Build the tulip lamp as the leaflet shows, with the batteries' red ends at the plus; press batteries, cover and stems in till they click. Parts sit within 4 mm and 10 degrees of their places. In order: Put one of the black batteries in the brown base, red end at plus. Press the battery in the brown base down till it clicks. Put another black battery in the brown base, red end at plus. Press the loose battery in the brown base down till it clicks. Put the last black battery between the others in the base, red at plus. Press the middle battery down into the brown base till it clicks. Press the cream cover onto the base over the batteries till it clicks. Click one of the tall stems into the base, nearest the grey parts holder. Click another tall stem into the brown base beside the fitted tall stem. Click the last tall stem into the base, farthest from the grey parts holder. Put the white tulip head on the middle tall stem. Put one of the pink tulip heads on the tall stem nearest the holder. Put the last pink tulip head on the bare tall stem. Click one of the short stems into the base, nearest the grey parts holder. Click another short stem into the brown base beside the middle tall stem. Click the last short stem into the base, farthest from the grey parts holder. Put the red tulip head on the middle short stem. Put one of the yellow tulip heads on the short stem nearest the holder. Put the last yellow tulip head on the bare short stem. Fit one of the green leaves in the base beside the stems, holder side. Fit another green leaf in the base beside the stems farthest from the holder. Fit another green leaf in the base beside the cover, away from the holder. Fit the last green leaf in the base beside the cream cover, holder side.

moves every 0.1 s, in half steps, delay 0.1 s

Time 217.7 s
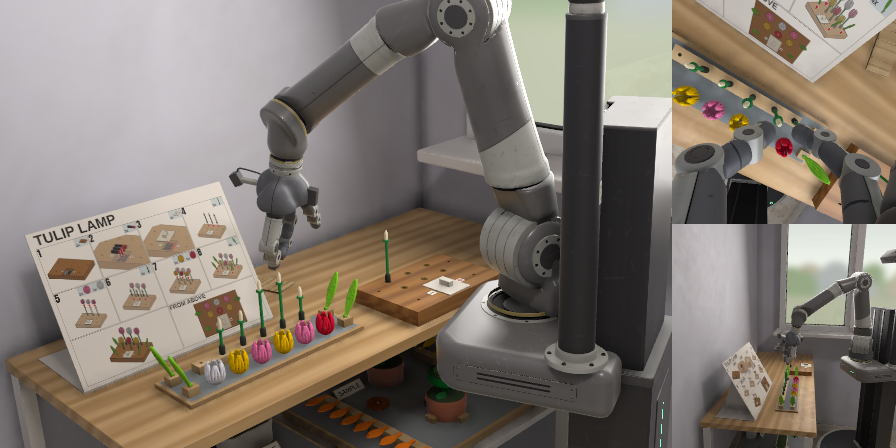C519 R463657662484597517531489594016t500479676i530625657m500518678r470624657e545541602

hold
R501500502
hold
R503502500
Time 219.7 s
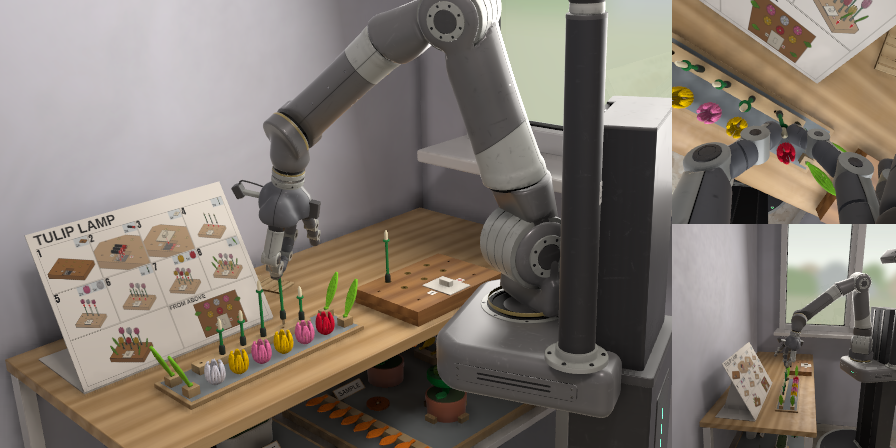C519 R463661664483597517532489594002t500486675i530614666m500511677r470614665e542542602

R544480587i500492505r500492505
R559486583i500492505r500492505
R569488576i500492505r500492505
R575490574i500493504r500492505
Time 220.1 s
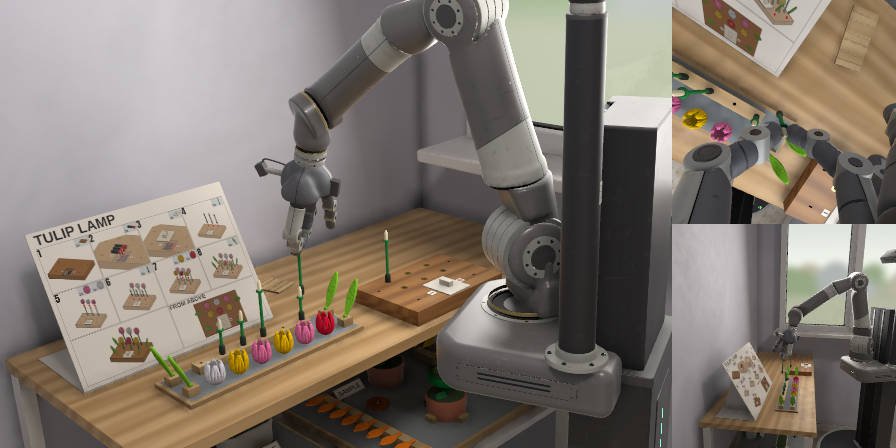C519 R476657684482597517532489594002t500486675i530603673m500511677r470603672e546541608

R578490572502502499500
R578490569
R580492565
R582492564i500498501r500501499
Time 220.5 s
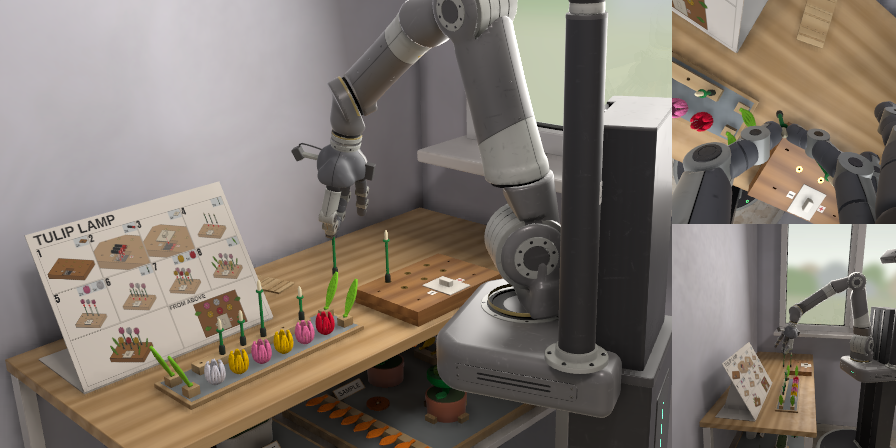C519 R494655700482597518533489594002t500486675i530599675m500511677r470598676e550540612

R583492563
R585492559500500497500
R590496551r500498500
R590498545e493504518
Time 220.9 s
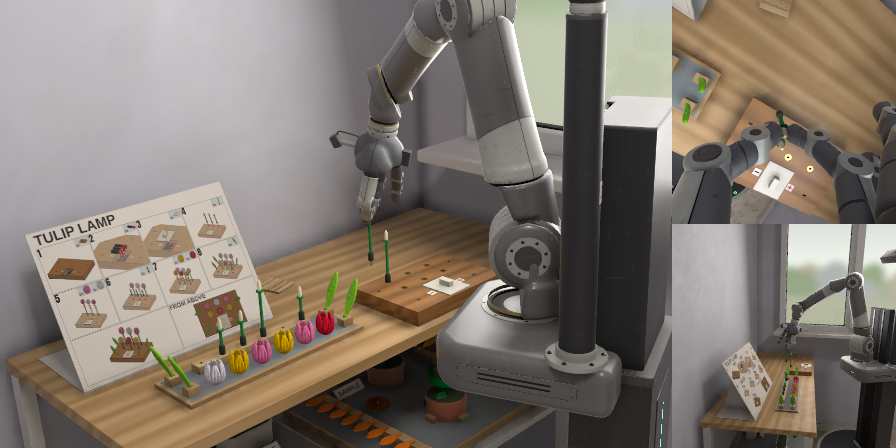C519 R510653712483597518532489594002t500486675i530598676m500511677r470599675e550541616

R583500536499500498500i500499500r500496501
R567506523
R538514512
R512518503i500498500
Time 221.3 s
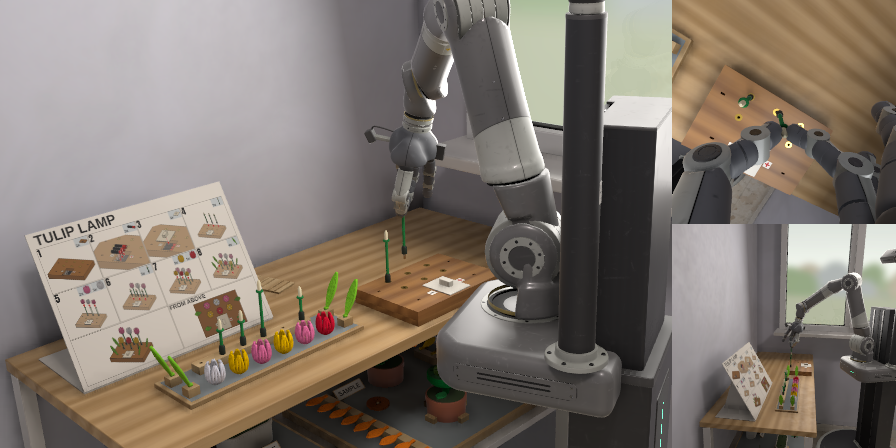C519 R527654719483597517532489594002t500486675i530596676m500511677r470595676e549541619

R498512501
hold
R500500500
hold
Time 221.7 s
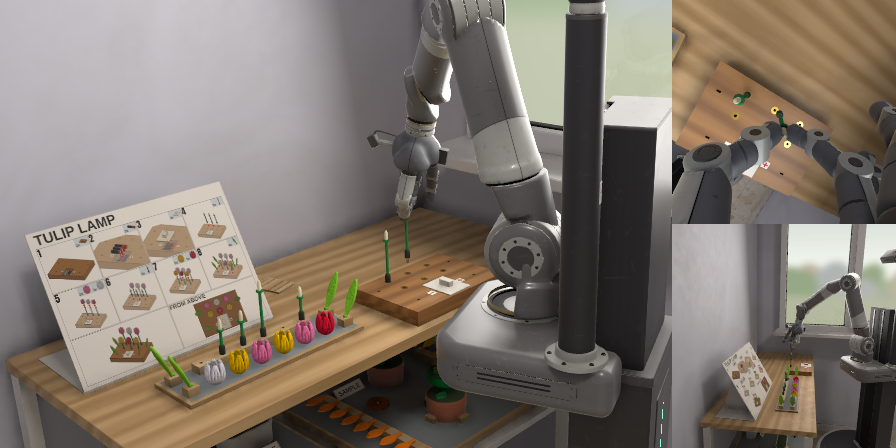C519 R527656719483597517532489594002t500486675i530594676m500511677r470594676e547542621

hold
hold
R500510500496500501500
R500518500490500503500
R500520503491500502500
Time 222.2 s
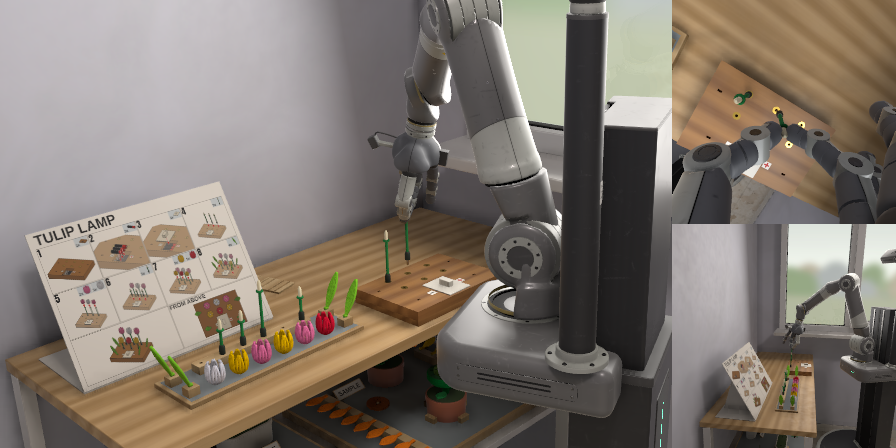C519 R527658719483598513532493594002t500486675i530594676m500511677r470594676e544543623

R500516500
R500512497
R500508500
R500508500
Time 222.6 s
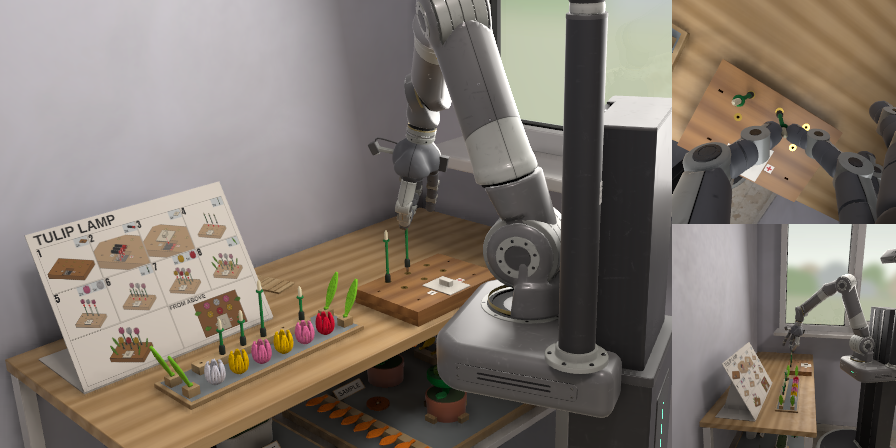C519 R527661719482598512532494594002t500486675i530594676m500511677r470594676e542544625

R500510500
hold
hold
hold
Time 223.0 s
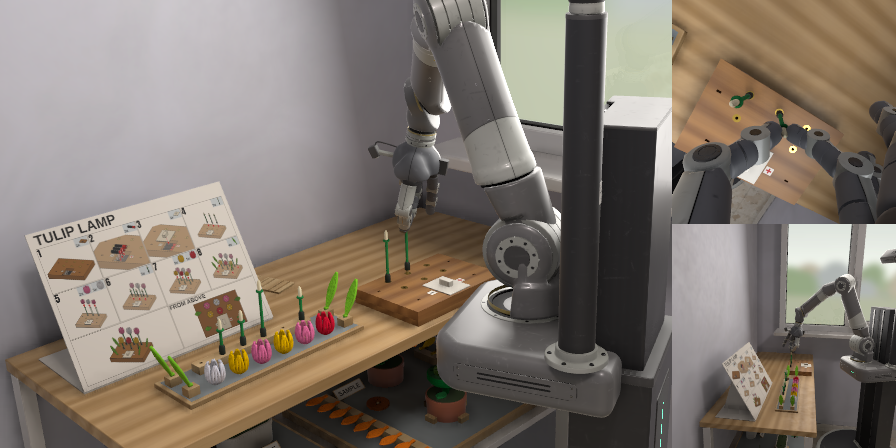C519 R527663719483598512532494594002t500486675i530594676m500511677r470594676e541545626

R502508499t500512495m500483493
R500518500t500513494m500481492
R498522501
R498522501t500513494m500481491
